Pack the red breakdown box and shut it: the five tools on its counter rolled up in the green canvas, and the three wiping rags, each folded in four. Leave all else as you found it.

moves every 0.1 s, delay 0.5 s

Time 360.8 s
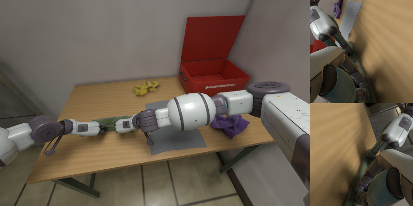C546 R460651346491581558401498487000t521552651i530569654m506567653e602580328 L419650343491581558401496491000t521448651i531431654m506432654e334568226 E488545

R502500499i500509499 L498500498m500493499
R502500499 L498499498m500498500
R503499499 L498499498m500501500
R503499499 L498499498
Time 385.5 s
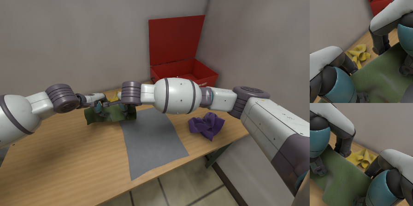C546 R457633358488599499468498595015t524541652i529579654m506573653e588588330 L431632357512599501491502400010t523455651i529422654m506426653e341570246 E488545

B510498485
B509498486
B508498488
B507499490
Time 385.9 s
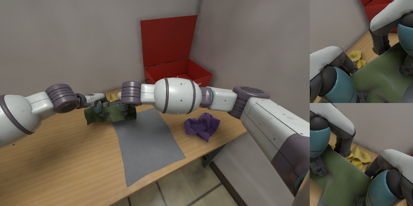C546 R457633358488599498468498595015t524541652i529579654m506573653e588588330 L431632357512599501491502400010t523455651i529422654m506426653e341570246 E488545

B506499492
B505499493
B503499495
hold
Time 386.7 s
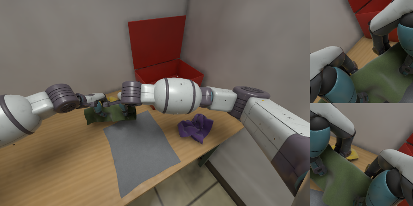C546 R457633358488599498468498595015t524541652i529579654m506573653e589588330 L432632357512599501491502400010t523455651i529422654m506426653e342570247 E488545

hold
hold
hold
R500498499 L500496499
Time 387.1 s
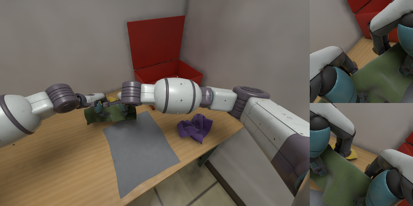C546 R457632359488599499468498595015t524541652i529579654m506573653e589588331 L432632357512599501491502400010t523455651i529422654m506426653e342570247 E488545

R500492500 L500490500500500500500
R501485500 L501482500
R502475501500499500500 L502473501500499500500
R504469502 L503468502
R505466505500498500500e504480506 L505464505500499500500
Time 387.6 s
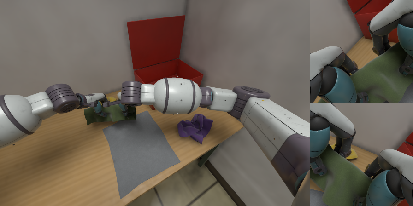C546 R457633358488599498468498595015t524541652i529579654m506573653e589588330 L431632357512599501491502400010t523455651i529422654m506426653e342570247 E488545

R506468507e506479505 L506465506500499500500
R508468510500498500500e508480504 L508466508500498500500
R511470513500498500500e510482502 L511468510
R514474516500497500500 L514473514500498500500
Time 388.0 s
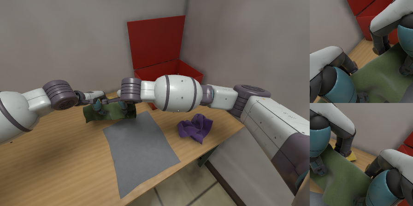C546 R457628359488599498468498595015t524541652i529579654m506573653e589586331 L432627357512599501492502400010t523455651i529422654m506426653e341568248 E488545

R516477520499497500500 L515475518500498500500
R517481523499497500500 L517480521500498500500e513493527
R518484525 L518482522501498500500e514493527
R518486525500498500500 L518485523501498500500e516494528
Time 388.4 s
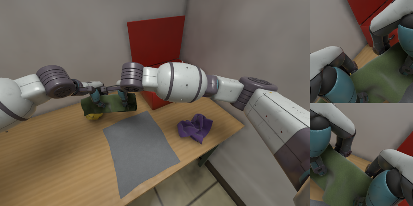C546 R459615362488599499466497594015t524541652i529579654m506573653e591578333 L434614359512599501494502400010t523455651i529422654m506426653e342564252 E488545

R519488525500497500500 L518486523501498500500
R519490525500497500500 L519488524501498500500
R520491526500497500500 L519489524501498500500
R520493527 L520491525501498500500
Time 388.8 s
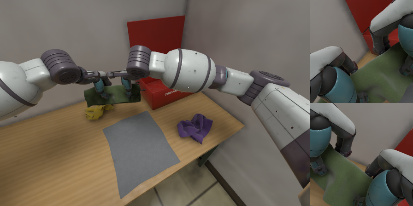C546 R465606369488599498463498593015t524541652i529579654m506573653e596572333 L440605366512599501497502400010t523455651i529422654m506426653e347562261 E488545

R520495527500497500500e513493495 L520492525501498500500
R521497526e512494495 L520495524501498500500
R521497526500497500500e512495495 L520495524501498500500
R521499525500497500500e510498496 L520497523500497500500
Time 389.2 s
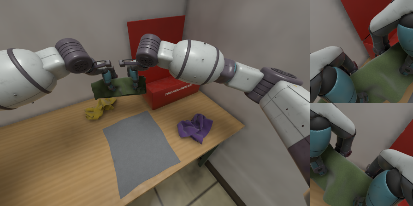C546 R472601379488599497460498592015t524541652i529579654m506573653e601569331 L447600375512599502500502400010t523455651i529422654m506426653e354560272 E488545

R521499526500497500500e509498496 L521496524
R521498526e508498496 L521497524501498500500
R522498526500498500500e507497497 L521496524501498500500t502480493
R521499526501497500500e507498497 L521497523501497500500
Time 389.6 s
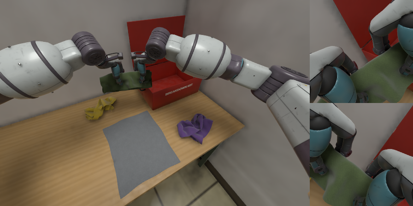C546 R480599390489599497457498590015t524541652i529579654m506573653e606567330 L455598385512599503503502400010t523455651i529422654m506426653e362560283 E488545

R521499526501497500500e505498498 L521497523i500516495m501504498
R521498526500497500500 L521496523502498500500
R522499525500497500500 L521496523501498500500e526496519
R522499525500497500500 L521497523501497500500e527495519
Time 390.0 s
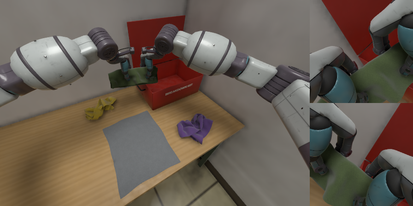C546 R488599401489599496454498589015t524541652i529579654m506573653e609566328 L464598395512599502507502400010t522455651i529422654m506426653e372560292 E488545

R522499526 L521497524e528495518
R522498526500498500500 L521497524501498500500e528497516
R521498526500497500500 L520496524501498500500e529497516
R521499526 L520497523501497500500e530497515
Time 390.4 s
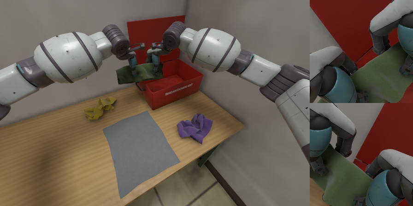C546 R497598412489599496451498587015t524541652i529579654m506573653e611565327 L472598405512599503510502401010t523455651i530422654m506426653e382559300 E488545

R521499526500498499500 L520496524e530496514
R521499526500497499500 L520496524502498500500e531495514
R520500526 L519497524502498500500e532497514
R520501526501498500500 L519498524501497500500e533497512
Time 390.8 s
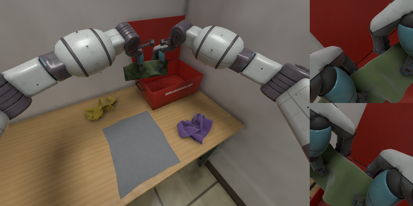C546 R505598422488599496448498586015t524541652i529579654m506573653e611564327 L481598415512599503513501401010t523455651i530422654m507426653e394558308 E488545

R521502526501498500500 L519499524e535496512
R521504526500497500500 L519501524501498500500e536497511
R520505526 L519503524502498500500e536498510
R519507526500498499500 L518505524502498500500e536499508
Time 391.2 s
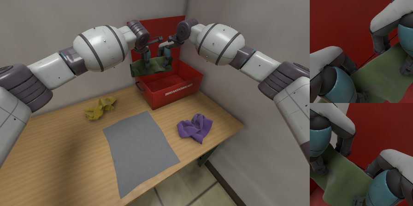C546 R513598433489599495445498584015t525541652i529579654m506573653e609563329 L490598424512599503516501401010t523455651i530422654m507426653e407557314 E488545

R518510525501498499500 L516508524502498500500e538499508
R514516521501498499500 L512513520e532499506
R509523517501498500500 L507520516502499501500e524498503
R504528511 L502525511503499501500e513503501
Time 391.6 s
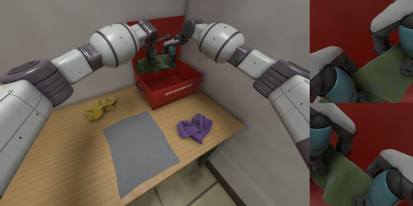C546 R521600444488599495443497582015t525541652i529579654m506573653e605563331 L498599434512599503519501402010t523455651i530422654m507426653e421555319 E488545

R502530507502499500500 L499527507504499501500e507511501
R500533503503500500500 L497530503504500501500e501517500
R501533502504500501500 L498531502504500501500e500517499
R501533501504500501500 L498531502504500501500e501517499
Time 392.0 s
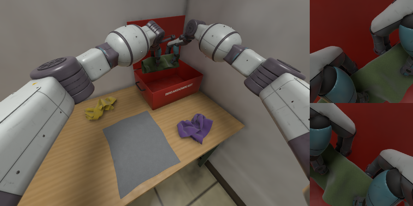C546 R528604453489599495441497581015t525541652i529579654m506573653e598563334 L505603444512599504522501402010t523455652i530422654m507426653e437555321 E488545

R502533501503500501500 L499531501504500502500e501516498
R501533500503500501500 L498532500504500502500e501517497
R501532500503500501500 L498530499504501501500e500516498
R500528498503500501500 L497526499503501501500e499514498
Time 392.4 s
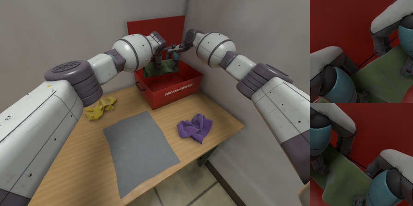C546 R529616457488599497440495580015t525541652i529579654m506573653e594568334 L506615447510599507523504403010t523455652i530422654m507426653e442559321 E488545

R500521498 L497519499e500511498
R501511498 L498510498502500501500e498507500
R501502500 Le497502500
L498497498501500500500
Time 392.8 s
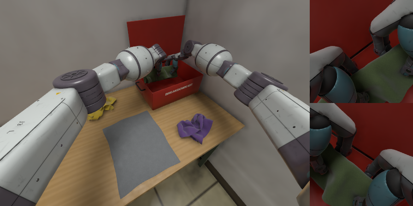C546 R529629459486599501441490580015t525541652i529579654m506573653e594575332 L506628449508599511523509403010t523455652i530422654m507426653e443565321 E488545

hold
hold
hold
hold
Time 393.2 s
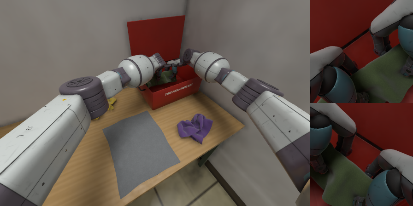C546 R529638458485599504441488580015t525541652i529579654m506573653e594580331 L506638449507599514522512403010t523455652i530422654m507426653e444570319 E488545

hold
R502501496 L499500496
R503504493 L501503493
R506509489 L503508490499500499500
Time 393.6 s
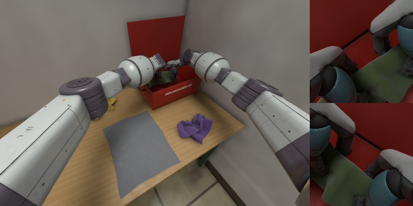C546 R529639459485599504441488580015t525541652i529579654m506573653e594581331 L506638449507599514522513403010t523455652i530422654m507426653e444570320 E488545

R507511488498499499500 L504509489498500499500
R507512488 L505511488498500499500
R506512489497500499500 L504511488498500499500
R505511490497500499500 L502510490498500499500
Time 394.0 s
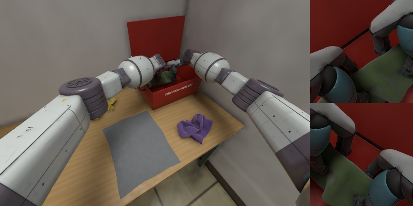C546 R529639458485599504441488580015t525541652i529579654m506573653e594581331 L507638448507599514522513403010t523455652i530422654m507426653e444570320 E488545

R504508492 L501506492498501499500
R503506494497499499500 L500504495497501499500e499501500
R502506496496500498500 L500505497496500498500e504500501
R500505501494500497500 L498505500494500497500e509499502
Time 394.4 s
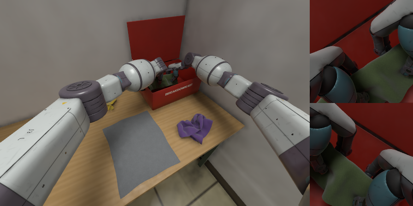C546 R532644454486599503441489580015t525541652i529579654m506573653e598583329 L509643444508599512523510403010t523455652i530422654m507426653e443573319 E488545

R498506504493500496500 L496506503493500496500e513500502
R496506507492499496500 L494506506493500496500e518500502
R496505508492499496500 L494506507493500496500e522499502
R496502508493500496500 L493504508493500497500e529497501
